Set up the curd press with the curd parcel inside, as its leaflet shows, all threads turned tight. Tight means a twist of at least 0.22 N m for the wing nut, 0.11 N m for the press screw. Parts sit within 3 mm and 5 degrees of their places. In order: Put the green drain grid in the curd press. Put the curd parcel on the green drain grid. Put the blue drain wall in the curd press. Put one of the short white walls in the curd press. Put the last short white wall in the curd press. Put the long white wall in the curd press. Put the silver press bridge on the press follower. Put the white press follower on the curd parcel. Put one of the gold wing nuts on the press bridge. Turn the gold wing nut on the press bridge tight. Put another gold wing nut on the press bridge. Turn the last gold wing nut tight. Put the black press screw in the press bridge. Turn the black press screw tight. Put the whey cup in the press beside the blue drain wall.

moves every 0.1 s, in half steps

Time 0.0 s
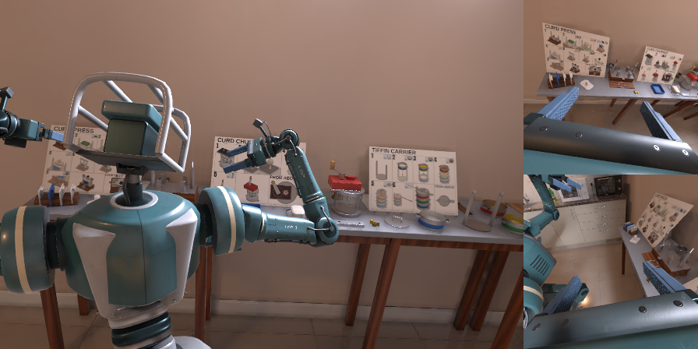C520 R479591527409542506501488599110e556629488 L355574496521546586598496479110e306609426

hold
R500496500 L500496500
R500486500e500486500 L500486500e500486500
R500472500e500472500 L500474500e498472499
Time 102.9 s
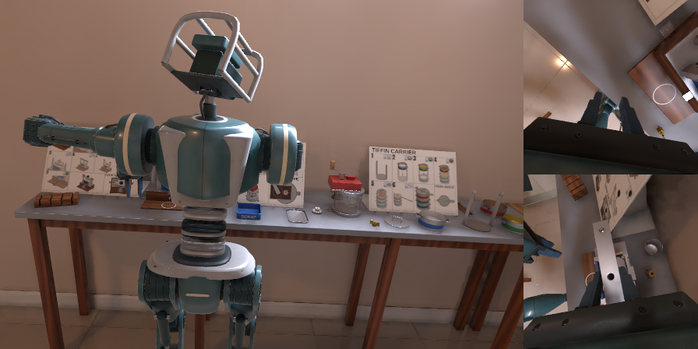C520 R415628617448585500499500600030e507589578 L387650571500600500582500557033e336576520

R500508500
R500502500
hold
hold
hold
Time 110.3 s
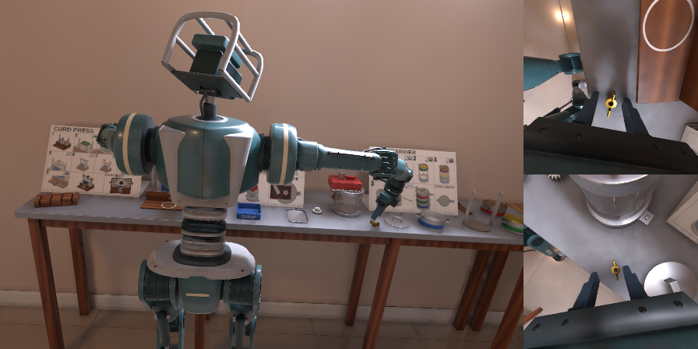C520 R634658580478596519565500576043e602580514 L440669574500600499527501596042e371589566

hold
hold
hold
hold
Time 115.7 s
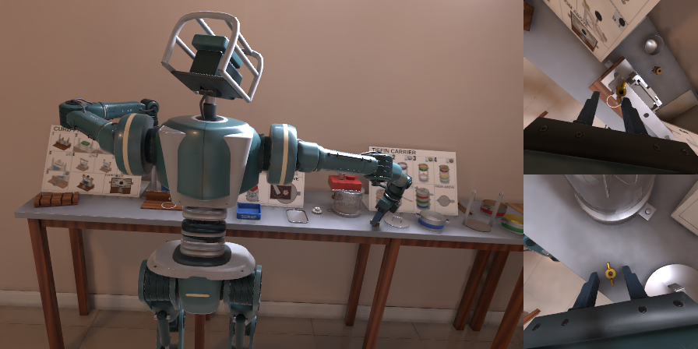C520 R635665581478596519565500576043e601585519 L392623607500600500581500558040e349567547

R498522503501500498466 L478500479
R499512502 L472500488
R500502500500500500500 L467500501
R498500499 L465500522
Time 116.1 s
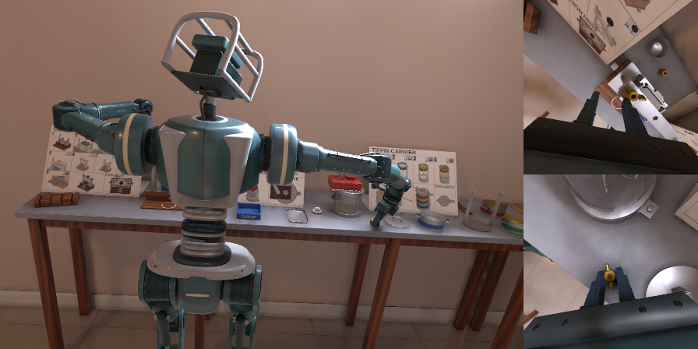C520 R635668582478596519565499576018e601586520 L387623606500600500582500558040e346568543

L473502535e509490511
L481502538e513490516
L499500533e515498520
R500500500 L519500528
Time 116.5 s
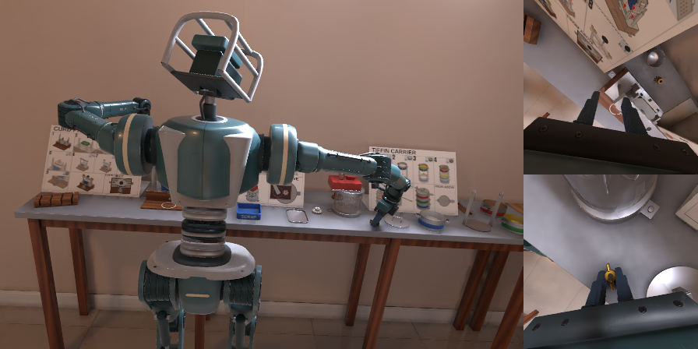C520 R635668582478596519565500576017e601586520 L384623612500600499582500558039e348567546

L528500520
L530500509
L532500489
L533500467
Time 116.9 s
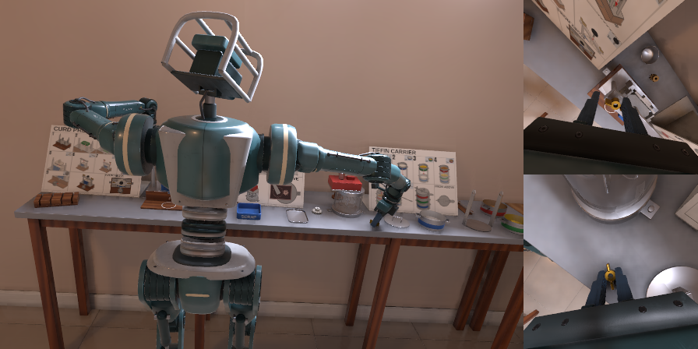C520 R635668582478596519565500576017e601586520 L390623613499600500581500558040e351567550

L526500460
L510500465
L492500473
L479502478
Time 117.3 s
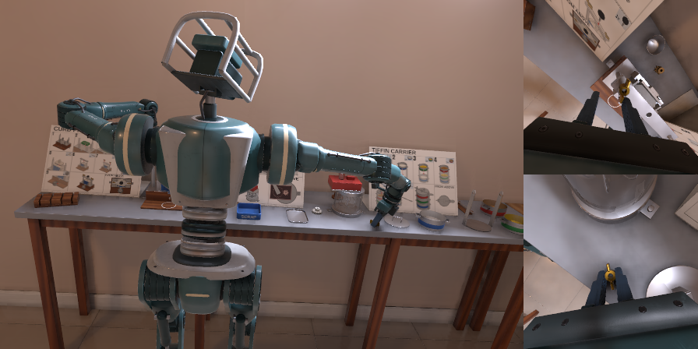C520 R635668582478596519565500576017e601586520 L392623606500600500581500558041e348567546

L469502488
L467500501
L467500519
L470502535
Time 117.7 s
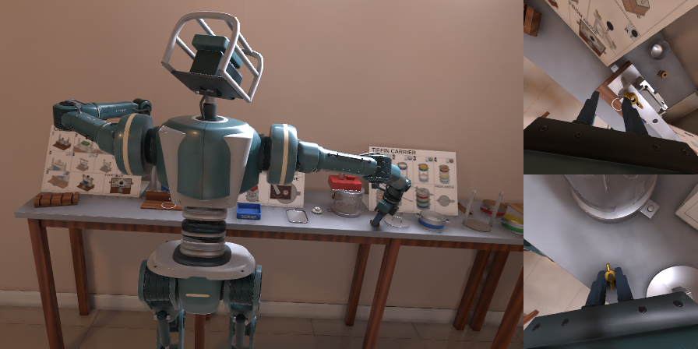C520 R635668581478596519565500576017e601586520 L386623607501600500582500557040e346568543

L480502539
L497502535
L516500526
L526500518
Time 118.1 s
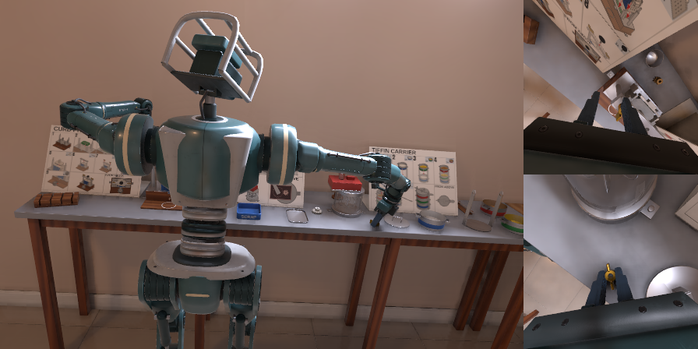C520 R635668581478596519565500576017e601586520 L385623613500600499582501558039e349568548

L531500508
L535500488
L534500470
L525500461
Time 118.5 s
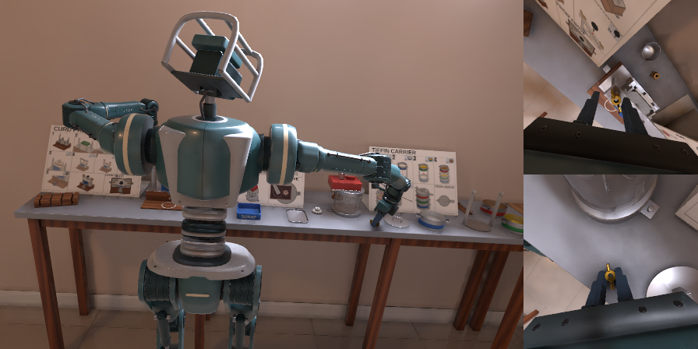C520 R635668582478596519565500576017e601586520 L392623611499600500581500558040e350568549

L512500462e485492480
L492500470e481496475
L478500479e481502475
L470502486
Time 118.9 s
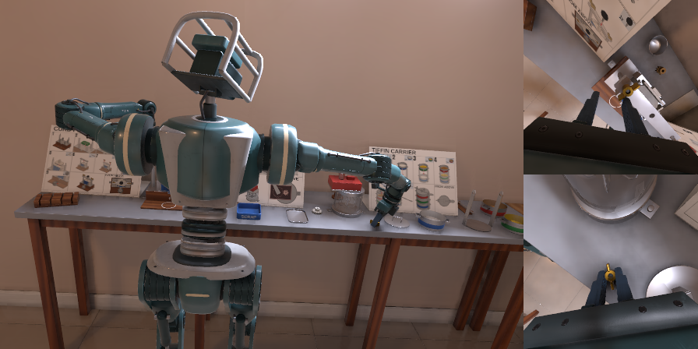C520 R635668582478596519565500576017e601586520 L390623605500600500582500558040e347567545

L467500501
L467500523
L473500535
L482502536
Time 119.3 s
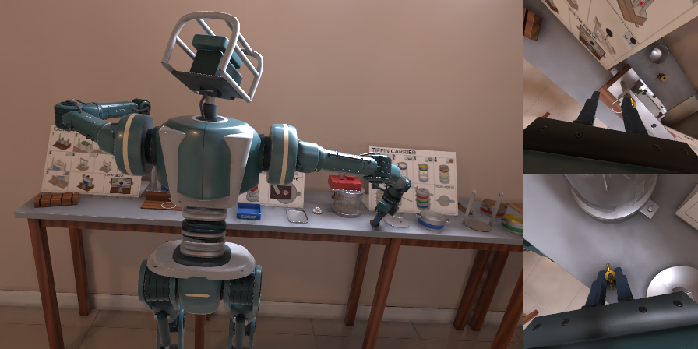C520 R635668581478596519565500576017e601586520 L384623609500600500582500558040e347568544

L499502533
L518500527
L528500520
L530500509
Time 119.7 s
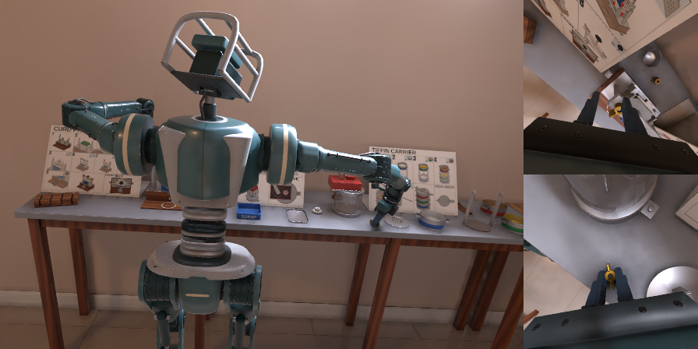C520 R635668582478596519565500576017e601586520 L387623614500600500581500558039e350568549

L532500489
L533500467
L526500460
L511500464
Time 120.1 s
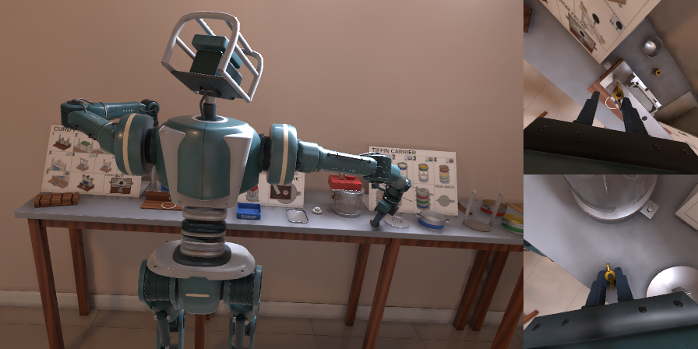C520 R635668582478596519565500576017e601586520 L393623608500600500582500558040e349568548

L492500473
L478500479
L469500488
L467500501
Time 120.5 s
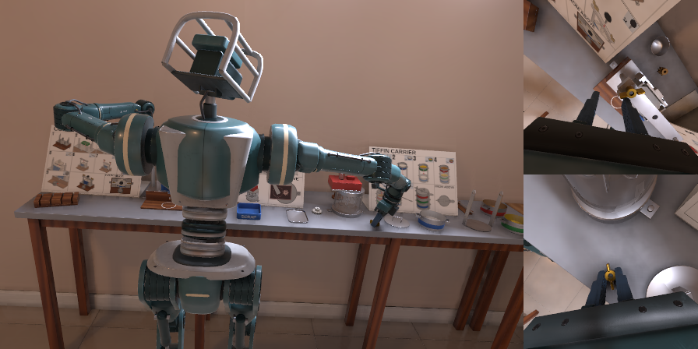C520 R635668581478596519565500576017e601586520 L388623605500600500582500558040e346568544

L470500518
L473502535
L481502541
L497500535e517492522
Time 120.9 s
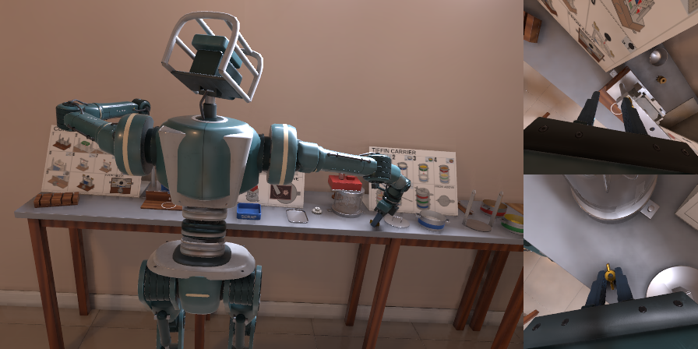C520 R635668582478596519565500576017e601586520 L384624611500600499582500558040e347569545

L516500526
L526500518
L533500509
L537500489
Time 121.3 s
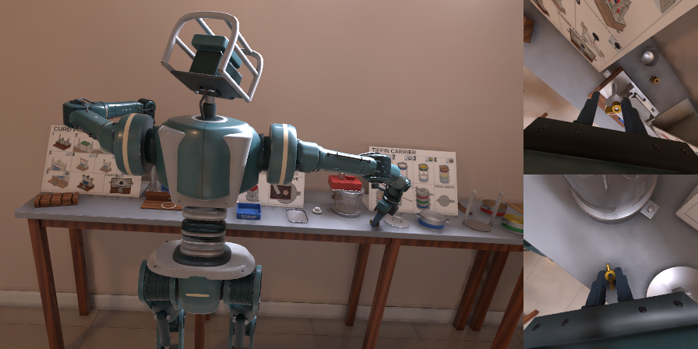C520 R635668582478596519565500576017e601586520 L389624614500600500581500558040e351567550

L533502481500500500497
L526504494
L517508504500510500490
L507512505500524500500
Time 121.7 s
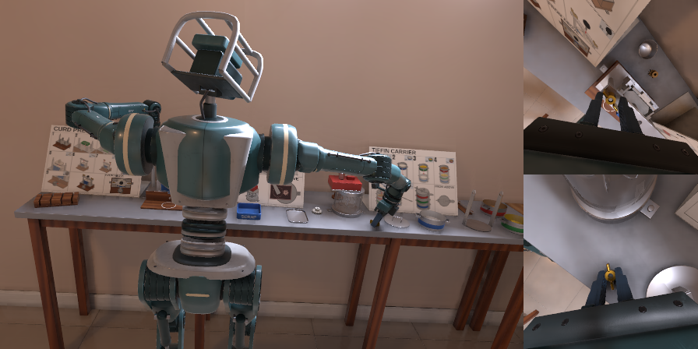C520 R635668581478596519565500576017e601586520 L393625613499600500584500554028e352568551

L500512500500544500484
L500506500500566500500
L500502500498580499500
L500500500498582499500
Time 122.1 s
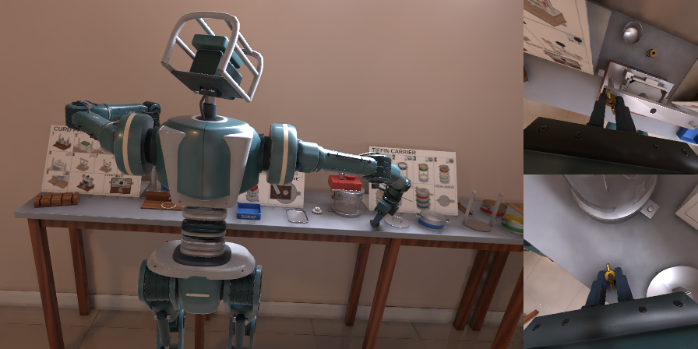C520 R635668582478596519565500576017e601586520 L393626613500600500600500505017e352569551

L500500500500584500500e500498500
L502500501500584500495
L502500501500566500500
L502500501500532500500
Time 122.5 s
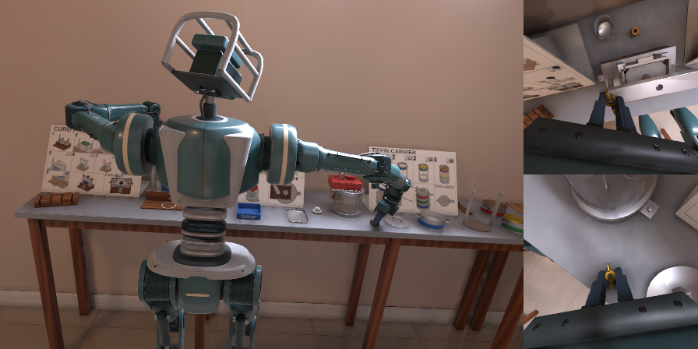C520 R635668582478596519565500576017e601586520 L393626613500600500589500455017e352569551

hold
hold
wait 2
L500500500500504500513
hold
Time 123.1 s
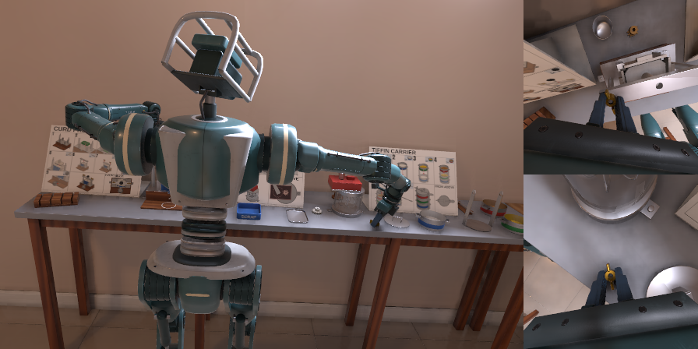C520 R635668582478596519565500576017e601586520 L393626613500600500589500454022e352569551

L500500500
hold
R498490499 L500492500
R494470501 L500476500
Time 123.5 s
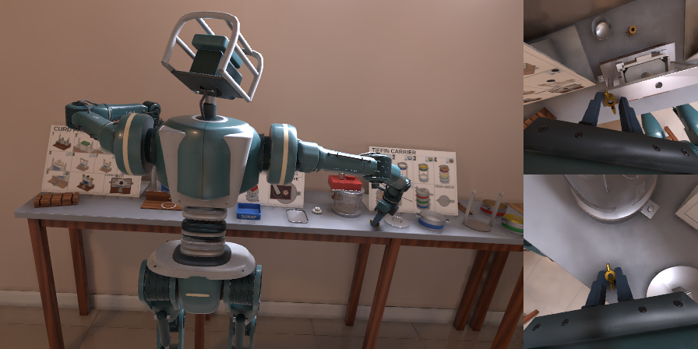C520 R635667581478596519565500576017e601586519 L393625613500600500588500453030e352569551

R474458502500504500500 L494458501503496500500
R441458500500508500500 L484448501507492497500
R415464499500510500500 L471458499511488495500
R402470500500510500500 L460478498517484493500
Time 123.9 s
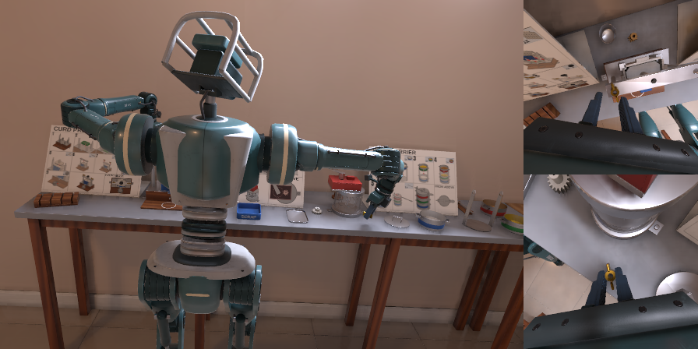C520 R623658582480596521569499573017e603577509 L390616613502600505591500458030e349566548

R400474500499512502500 L451492500521480491500
R398474502500512503500 L448496500523478492500
R397476501500512503500e500484473 L450496501522478493500
R400476500499512502500e499494477 L453496501519480494500
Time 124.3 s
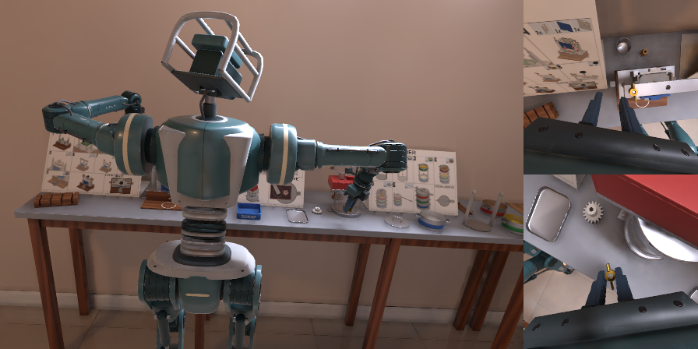C520 R601653582481596523575499566017e603571501 L379614613505597522596501473030e341569535

R401474501500512500500e498492489 L457496502518484495500
R401476498500512500500e498492499 L466496500515486496500
R398476499499512502500e500500503 L478498499510490497500
R401476501499512502500
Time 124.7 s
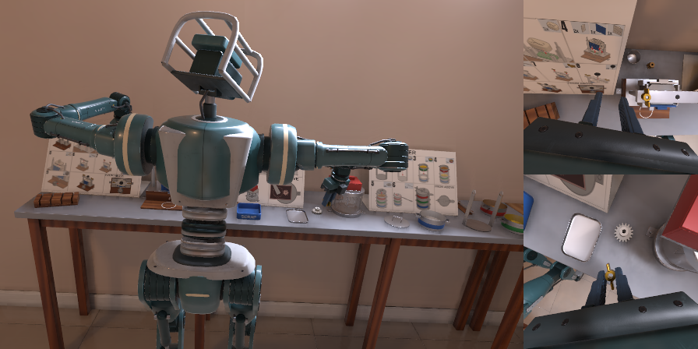C520 R578647582483595524581499559017e603570500 L371614613505594534599500484030e338570527

R403476502500512500500 L499500502
R401476501500512500500
R399474504500514500500
R402476507499514502500
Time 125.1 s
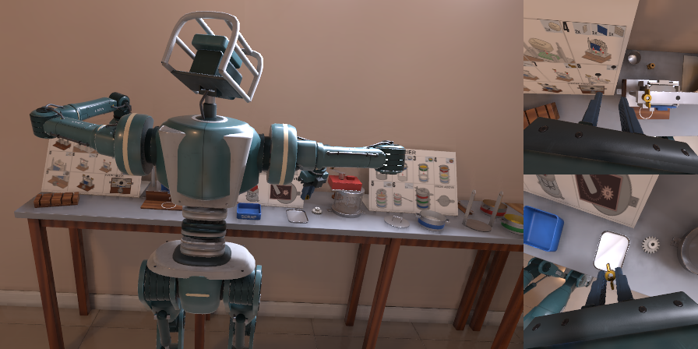C520 R555642582486595526586499551017e603574507 L371614613505594534599500484030e338570527

R404476511499512502500
R402476514500512500500
R403476520500512500500
R403476522500512500500e462544610
